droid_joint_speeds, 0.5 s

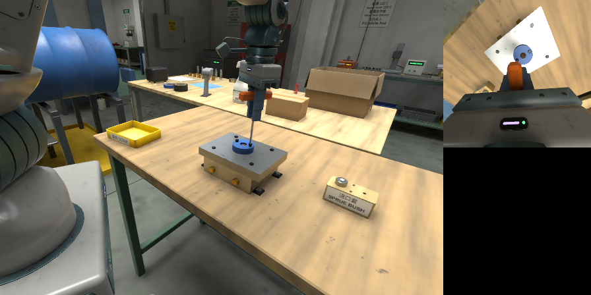R joints 22 23 36 103 -15 59 -152, 533 59 177, 0 0 -100, 13 99 0, 17. Torso joints 512. Base. Camera 215 -352 342, 43 78 -46, 88 -47 4

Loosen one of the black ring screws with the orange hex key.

[-0.07, -0.03, -0.09, -0.03, 0.05, 0.04, 0.37, 1.00, 0.000, 0.000, 0.000, 0.000]
